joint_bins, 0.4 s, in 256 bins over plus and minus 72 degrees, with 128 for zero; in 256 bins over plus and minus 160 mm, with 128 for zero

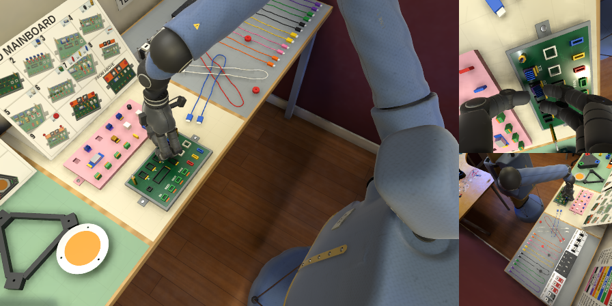R joints 134 20 -124 113 -48 32 24, 673 17 776, -2 17 -99, -94 34 8, 18, tips 0 -20 158, 15 22 160, -15 18 160. Torso joints 320. Base. Camera 233 352 1618, 27 -44 -85, -83 -56 3

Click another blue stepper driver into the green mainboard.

129 128 129 127 127 130 128 28 128 128 128 128 128 128 128 128 128 128 128 128 128
